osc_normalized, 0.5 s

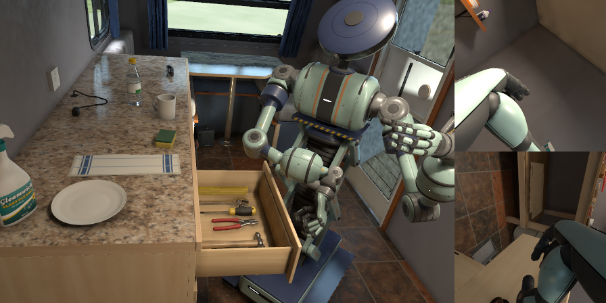R 476 128 80, 57 -59 -58, 58 78 -22, 14, tips 17 26 106, 18 68 108, 6 43 75, -10 40 66. L 538 300 550, 35 -93 13, -90 -37 -21, 96, tips 15 12 123, 21 -106 124, 4 -106 125, -13 -107 122. Camera 1340 406 858, -71 -49 -51, -61 79 9

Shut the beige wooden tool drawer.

[0.046, -0.044, -0.004, -0.006, -0.003, -0.001, 0.70, 0.000, 0.000, 0.000, 0.000, 0.000, 0.000, 0.000, 0.000, 0.000, 0.000, 0.000, 0.000, 0.000, 0.000, 0.000, 0.000, 0.000, 0.000, -1.00, 0.000, 0.000, 0.000, 0.000, 0.000, 0.000, 0.000, 0.000, 0.000, 0.000, 0.000, 0.000]
